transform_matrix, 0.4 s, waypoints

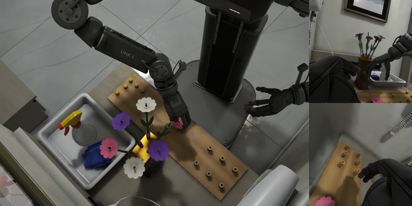R 353 19 882, 6 3 -100, 49 87 5, 66, tips 13 0 105, 19 78 105, 5 79 105, -8 34 55, -18 33 50. L 196 201 925, 15 -87 -47, -91 6 -40, 81, tips 13 11 103, 17 -89 104, 3 -90 106, -11 -90 102, -24 -88 86. Base. Camera 687 201 1912, -29 -25 -92, -52 85 -6
right matrix: -0.872 0.486 0.057 0.353 0.488 0.873 0.029 0.019 -0.036 0.053 -0.998 0.882; gripper: 0.066; thumb: 0.013 0.000 0.105; index: 0.019 0.078 0.105; middle: 0.005 0.079 0.105; ring: -0.008 0.034 0.055; little: -0.018 0.033 0.050
left matrix: -0.375 -0.915 0.148 0.196 -0.488 0.059 -0.871 0.201 0.788 -0.399 -0.468 0.925; gripper: 0.081; thumb: 0.013 0.011 0.103; index: 0.017 -0.089 0.104; middle: 0.003 -0.090 0.106; ring: -0.011 -0.090 0.102; little: -0.024 -0.088 0.086
base: 0.000 0.000 0.000

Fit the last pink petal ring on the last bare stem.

right matrix: -0.861 0.508 0.002 0.341 0.508 0.861 -0.002 0.012 -0.002 -0.001 -1.000 0.779; thumb: 0.012 0.000 0.105; index: 0.019 0.079 0.105; little: -0.018 0.033 0.051
left matrix: -0.375 -0.915 0.148 0.196 -0.487 0.059 -0.872 0.201 0.789 -0.399 -0.467 0.925
